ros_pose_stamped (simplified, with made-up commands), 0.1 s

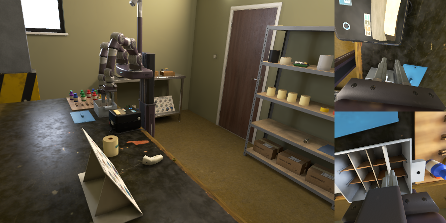R 335 70 980, 0 1 -100, -2 -100 -1, 2. L 358 396 1082, 0 0 -100, 100 -1 0, 22. Base. Camera 833 2115 1622, -48 -81 -33, -87 49 5
right_pose: {position: {x: 0.3349, y: 0.0699, z: 0.9796}, orientation: {x: -1.000, y: 0.009, z: 0.000, w: 0.003}}
right_gripper: {position: 0.0017}
left_pose: {position: {x: 0.3576, y: 0.3961, z: 1.0816}, orientation: {x: -0.712, y: -0.703, z: 0.000, w: 0.001}}
left_gripper: {position: 0.0223}
base: {forward: 0.0000, left: 0.0000, turn_left: 0.000}

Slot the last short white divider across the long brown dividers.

right_pose: {position: {x: 0.3348, y: 0.0700, z: 0.9567}, orientation: {x: -1.000, y: 0.009, z: -0.001, w: 0.003}}
right_gripper: {position: 0.0000}
left_pose: {position: {x: 0.3579, y: 0.3961, z: 1.0814}, orientation: {x: -0.712, y: -0.703, z: 0.000, w: 0.002}}
